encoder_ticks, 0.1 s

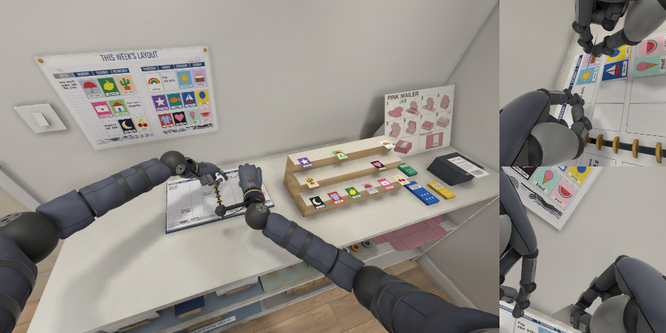R joints 27 18 -50 96 -45 -51 78, 649 -65 97, 76 4 -65, 65 -4 76, 0, tips 15 42 123, 17 53 125, 7 45 62, -10 43 56, -22 41 51. L joints 70 26 -83 74 70 -44 4, 648 49 49, 2 -2 -100, -71 70 -3, 0, tips 33 -78 94, 29 -110 122, 6 -41 64, -10 -37 59, -22 -38 54. Torso joints 667. Base. Head -9 42. Camera 133 -13 605, 73 -11 -67, -15 -99 0
2357,2254,1477,3136,1532,1466,2938,0,15,42,123,17,53,125,7,45,62,-10,43,56,-22,41,51,2842,2342,1102,2885,2848,1547,2098,0,33,-78,94,29,-110,122,6,-41,64,-10,-37,59,-22,-38,54,667,0,0,2048,1947,2527

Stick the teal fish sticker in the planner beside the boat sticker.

2347,2207,1464,3043,1438,1493,3027,0,17,51,120,18,44,121,7,45,62,-10,43,56,-21,41,51,2842,2342,1102,2884,2848,1547,2098,0,32,-78,95,28,-110,122,6,-41,64,-10,-37,59,-22,-38,55,667,0,0,2048,1947,2527
